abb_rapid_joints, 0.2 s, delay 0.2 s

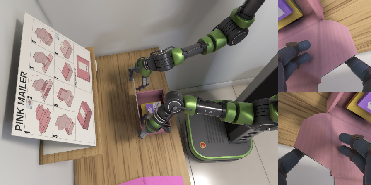R joints -23 9 87 -41 -62 -88, 620 -54 998, 41 22 -89, -62 78 -9, 47, tips 0 -33 145, 12 32 147, -12 32 146. L joints -12 1 96 -41 -64 -88, 595 177 998, 45 -13 -88, 44 89 9, 47, tips 0 33 146, 12 -32 147, -12 -32 147. Torso joints 818. Base. Camera 571 461 1966, 3 -43 -90, -100 4 -5
T_ROB_R: MoveAbsJ [-23.1,8.7,86.8,-41.1,-62.4,-87.9], vmax, fine, tool0;
T_ROB_R: g_MoveTo 47.3;
T_ROB_R: Set_thumb [0.0,-32.7,145.4];
T_ROB_R: Set_index [11.5,31.7,146.6];
T_ROB_R: Set_middle [-11.5,31.6,146.4];
T_ROB_L: MoveAbsJ [-11.5,1.0,95.9,-41.1,-63.7,-88.3], vmax, fine, tool0;
T_ROB_L: g_MoveTo 47.4;
T_ROB_L: Set_thumb [0.0,32.9,145.5];
T_ROB_L: Set_index [11.5,-31.7,146.8];
T_ROB_L: Set_middle [-11.5,-31.6,146.6];
Set_torso [818.3];
Set_base [0.0,0.0,0.0];

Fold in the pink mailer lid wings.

T_ROB_R: MoveAbsJ [-21.7,10.2,87.9,-34.1,-74.6,-76.9], vmax, fine, tool0;
T_ROB_R: g_MoveTo 36.4;
T_ROB_R: Set_thumb [0.0,-24.8,143.6];
T_ROB_R: Set_index [11.5,25.2,145.7];
T_ROB_R: Set_middle [-11.5,26.3,145.5];
T_ROB_L: MoveAbsJ [-9.9,2.6,97.2,-34.1,-76.2,-77.5], vmax, fine, tool0;
T_ROB_L: g_MoveTo 33.4;
T_ROB_L: Set_thumb [0.0,25.6,143.9];
T_ROB_L: Set_index [11.5,-25.7,145.8];
T_ROB_L: Set_middle [-11.5,-26.5,145.2];
Set_base [0.1,0.0,0.0];
